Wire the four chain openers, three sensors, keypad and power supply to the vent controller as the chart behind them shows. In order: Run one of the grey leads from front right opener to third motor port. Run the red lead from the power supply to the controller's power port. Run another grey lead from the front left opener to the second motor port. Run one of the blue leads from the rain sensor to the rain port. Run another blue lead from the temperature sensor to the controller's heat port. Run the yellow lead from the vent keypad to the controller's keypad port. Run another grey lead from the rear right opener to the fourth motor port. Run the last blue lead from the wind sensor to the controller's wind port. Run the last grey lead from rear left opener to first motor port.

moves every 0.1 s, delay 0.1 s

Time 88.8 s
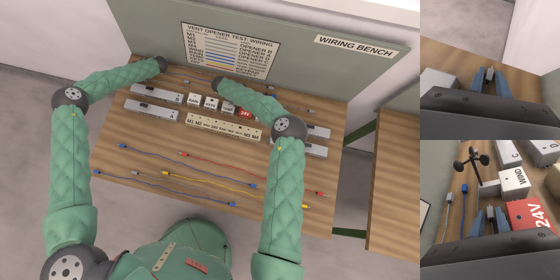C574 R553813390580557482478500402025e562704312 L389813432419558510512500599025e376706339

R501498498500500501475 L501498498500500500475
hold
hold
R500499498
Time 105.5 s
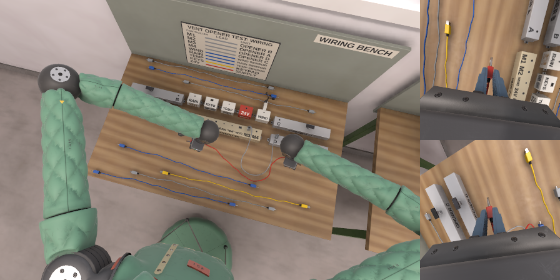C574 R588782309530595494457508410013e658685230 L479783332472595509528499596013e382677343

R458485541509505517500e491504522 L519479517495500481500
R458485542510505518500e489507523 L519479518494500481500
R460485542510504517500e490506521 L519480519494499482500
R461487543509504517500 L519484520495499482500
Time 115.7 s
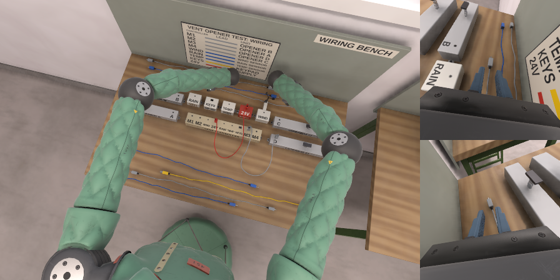C574 R616804383575558468461500408025e600701297 L477804418421558522528500596025e433699344

R521516489500502499500 L475516507
R519513490 L477515505500499500500
R513509492 L483510503
R507503495 L490504501e503522495
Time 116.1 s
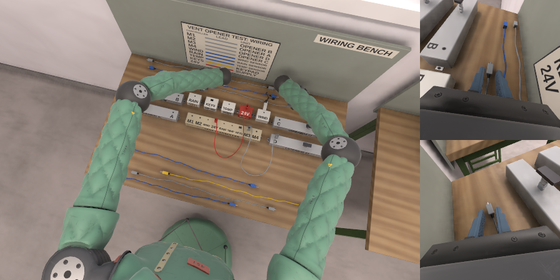C574 R625811380575557465458500409025e602706294 L467811421421558520525500597025e429705343

L495501499e505522495
R499497499500500500500 Le509518495
hold
hold
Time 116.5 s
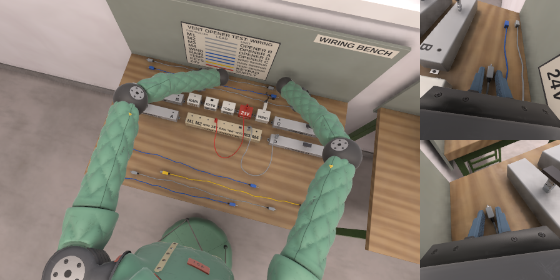C574 R627813379574557466458500409025e603707293 L465813421421558520525500597025e426708343

R499498499500500500475 L499498499500500500475
hold
hold
hold
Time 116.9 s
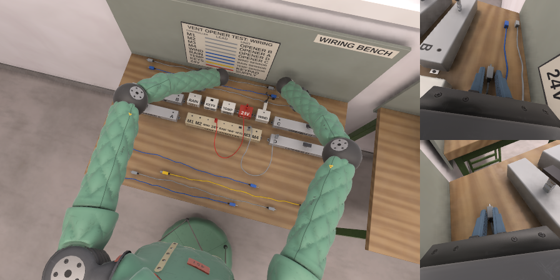C574 R627813379574557466458500409013e603707293 L465813421421558520525500597014e426708343

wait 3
L499499499
R499499498
hold
hold
R499490501 L500491501
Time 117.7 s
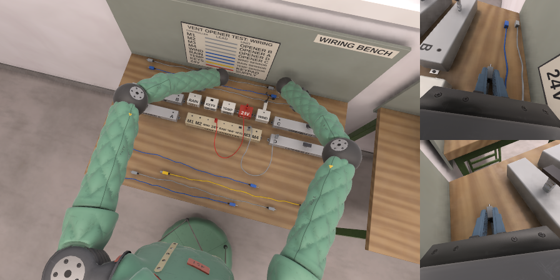C574 R627813379574557466458500409013e603707293 L465813421421558520525500597013e426708343

R498480503e488499508 L500481502
R497465506500500501500e492488507 L501466505
R495454508501500502500e495482507 L501455507500500499500
R496446510501500502500 L501447510500500498500
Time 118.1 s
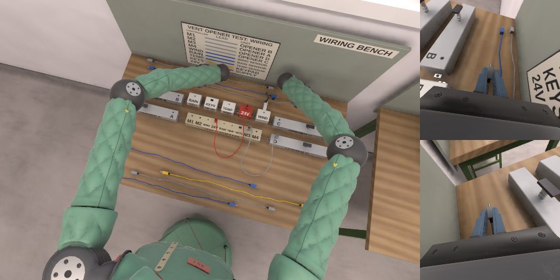C574 R627803381574558466458500409013e605701294 L466803423421558521526500597013e425703344

R494445510501500502500 L500446509499500497500
R488446505501500503500 L496447504499500496500e493476503
R483449499501500504500 L490449497499499496500e485474502
R477453490501500504500 L484453488499499496500e477474501
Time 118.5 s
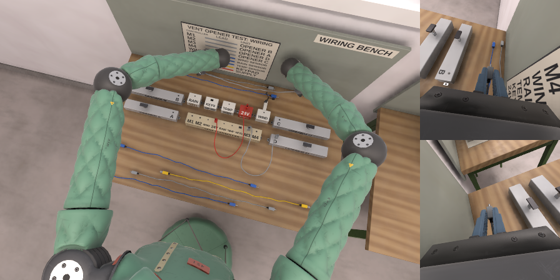C574 R623781384572562468459500409013e610687292 L465781426424562521526500597013e418688346

R470455484501500505500 L479456482498500495500
R467459479502500505500e507479494 L475459477498500494500
R465463476502500505500 L473464474498499494500
R463473473502500506500 L470473471498499494500
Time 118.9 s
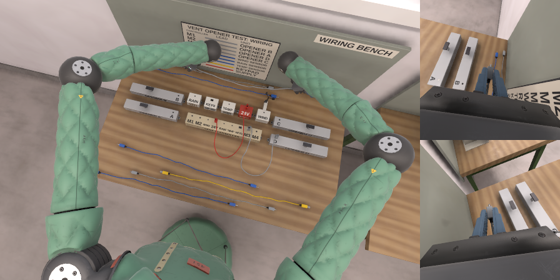C574 R611763377567568470460500408013e617673286 L457763418429568520526499597013e399673346

R460483469501500507500 L466483466498499494500e456491491
R457492465501500507500 L464491463498499494500e455495489
R456495463502500507500 L463496461497500494500e454500487
R456497462502500506500 L464497461497500493500e455501485
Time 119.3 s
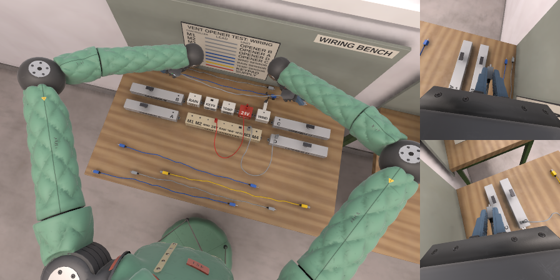C574 R593756364561575473461499408013e624667280 L443756404436575518526499597013e376666340

R456498462502500506500e502503498 L463497460498499493500
R455498461502500507500e502505499 L463497459498499493500
R456497462502500507500e502506499 L464498460497500494500
R456498462502500507500e500507501 L464497460498500494500
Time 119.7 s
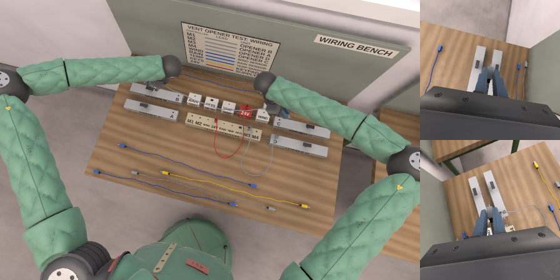C574 R575754348554581477462499408013e628666275 L427755387444581516526499597013e352664331

R455499462502500507500e499508502 L463498459498499493500
R455498464502500508500e497507504 L467496461497499493500
R453500465502500509500 L470499461497500492500
R451503473503499511500 L481502465497500490500
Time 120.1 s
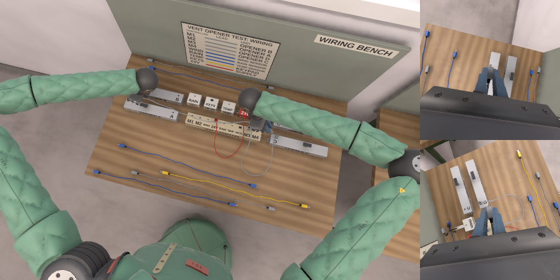C574 R555754333546587480463498407013e629667274 L412754370453587513526500597013e330665317

R447508480504499513500 L490506468496499487500
R444512486505499515500e488520514 L500509471496500485500
R443513490505498516500e488520514 L505511474496500484500
R443513493506498518500e489525512 L509511476495500483500
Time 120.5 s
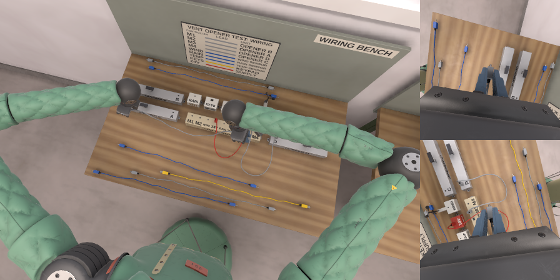C574 R532757325529595487465498406013e627672277 L409758357471595508526499597013e315670304

R445514497507499518500e489527512 L511512479495500483500
R451516506507499518500 L517513488495500482500
R458517516506498519500 L522515498495500482500e498509499
R465518526507498519500 L528516508495500481500e506507508
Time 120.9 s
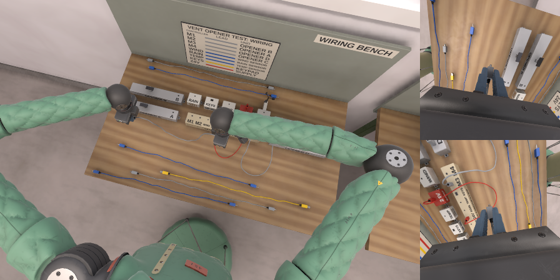C574 R510763326505600496468498405013e623682282 L414764351496600501525500597013e308675295

R468520532508498520500 L533518515495500481500
R472519535508498519500 L534517518496500481500
R473518538508498519500 L535517520496500480500
R475513541508498519500 L536513524495500480500
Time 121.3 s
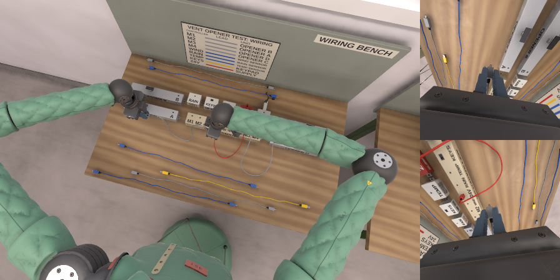C574 R496772340477597505472499404013e621695282 L428772357524597494525500597013e310679299

R478510544507498519500 L537512527495500481500
R483512544507499518500e489534502 L536514528496499483500e526520524
R487517540507499515500e487533502 L533519527497499485500e526523525
R491524529505500511500e486533502 L524524520498500489500e524525520
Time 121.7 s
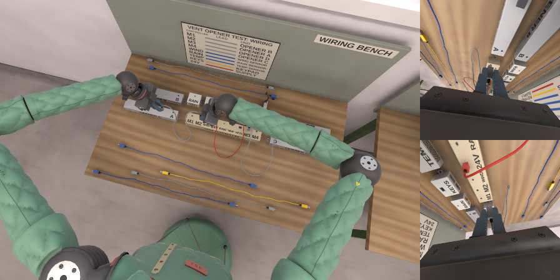C574 R487777359453587513475500403013e618708282 L443779369548587487525500597013e317687306

R495528519503500507500e486529501 L516528513499500493500e520524516
R498523509502500504500e489522501 L509521506500500496500e516518511
R499513503 L505511502
R500505500 L502504499
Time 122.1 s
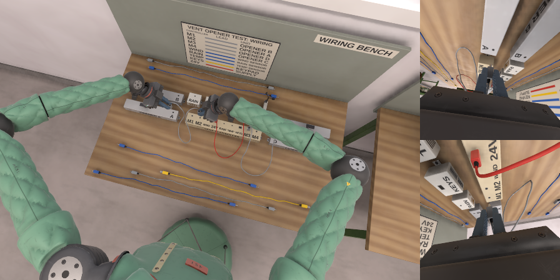C574 R485787366445582515475502403013e615718282 L449789375556581486525500597013e324695311

hold
hold
hold
R500499499
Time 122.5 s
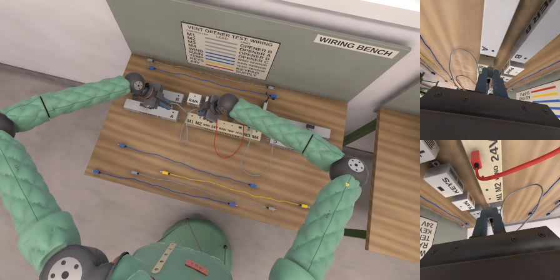C574 R485788367445582516475502403013e614720281 L449790375556581486525499597013e324695312

hold
R501499498 L501498499
R502499498
L502498498
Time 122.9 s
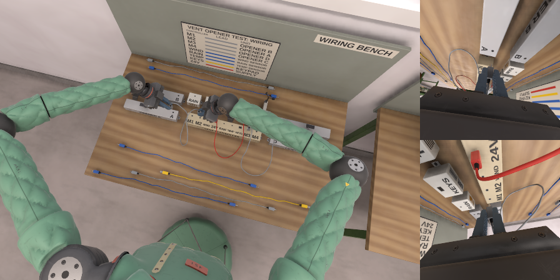C574 R485788367445582516475502403013e614720281 L449790375556581486525499597013e324695312

hold
hold
R500504499500500501500 L500504499
R501512499500500502500 L500511499500500499500
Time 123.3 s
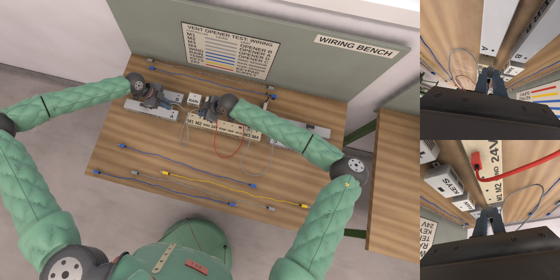C574 R485789367445582516475502403013e614720281 L449790375556582486525499597013e325695312

R501519498500500502500 L500519499
R501522498500500502500 L500523499
R500519499500500502500 L501519498499500500500e511513507
R501513499e493510501 L501513498e510509507
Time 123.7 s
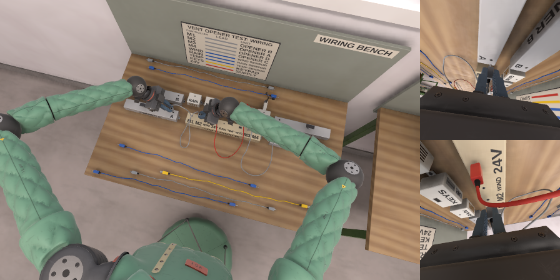C574 R485797367442580515475501403013e613725280 L449799375557581485525500597013e326700313

R501507498 L501506499e509507506
R501502498 L500502499
L500501499
R500501499
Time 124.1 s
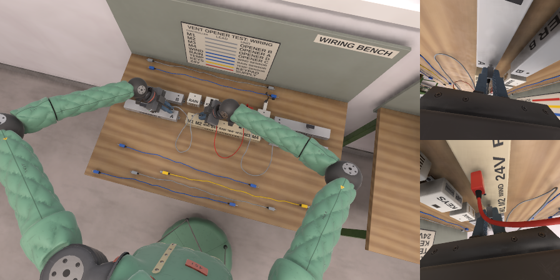C574 R485800367442580516475501403013e613727279 L449802375557580485525500597013e327701313

hold
hold
hold
hold
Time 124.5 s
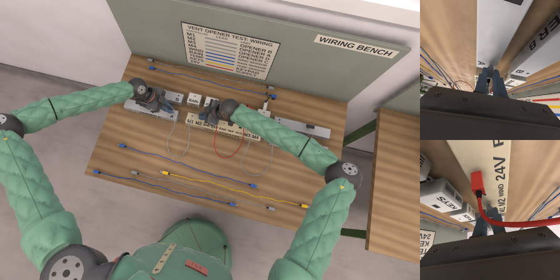C574 R485800367442580515475501403013e613727279 L449802375557580485525500597013e327701313

R500504498 L500503499
R500507498 L500506499501499501500
R500509499 L501508499
R500510499499500498500 L501509499501500502500
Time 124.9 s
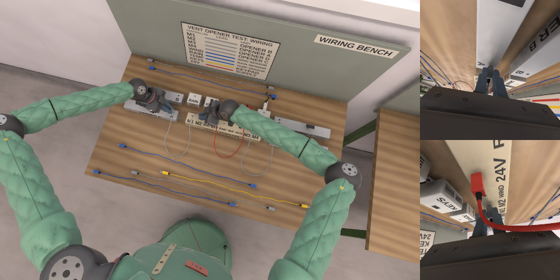C574 R485801367441579516475501403013e613728279 L449802375558580485525500597013e327702313

L501509499
L500505499500500501500
R500502498500500500500 L500501499
R500499498 L500498499500500500500
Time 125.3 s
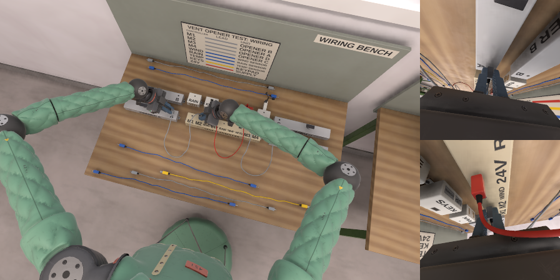C574 R485802367442580515475501403013e612728279 L449804375557581485525500597013e328703314

R500498498500500500500 L500497499
hold
hold
L501497498
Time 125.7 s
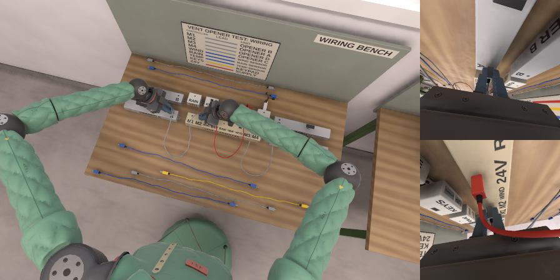C574 R485802367442580515475500403013e612728279 L449804375557581485526500597013e327703313

L501497498500500500500
hold
hold
L501498498
hold
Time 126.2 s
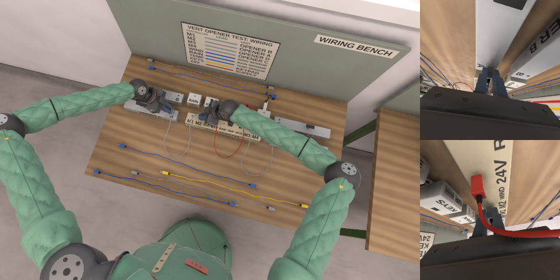C574 R485802367442580515475501403013e612728279 L449804375557581485525500597013e327702313

hold
L501498498500500500500
R500498498500500500512 L501498498500500500512
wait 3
R502497499 L499498499
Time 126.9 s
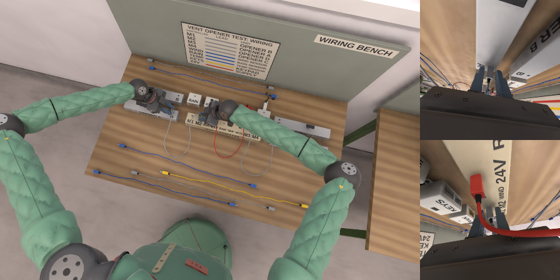C574 R485802366442580516475501403025e612728279 L449803375557581485526500597025e327702313

R505494498 L497494501
R508489497 L494489502
R513481495 L490483502
R516474492500500499500 L487478501501500502500
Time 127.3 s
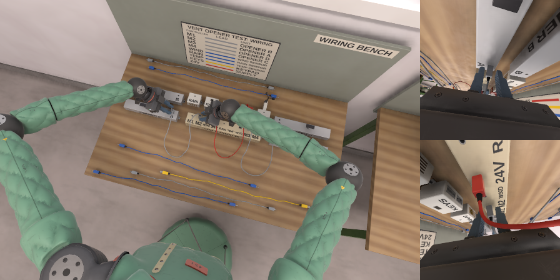C574 R487800366442580515475501403025e614727278 L448801376557581485525500597025e326702313

R517471487498500495500 L486474499502500506500
R515471483497500490500e506471507 L486472496503500510500e499479502
R514471481496500485500 L488473493504500514500e501473505
R514474479495500482500 L489474491505500517500
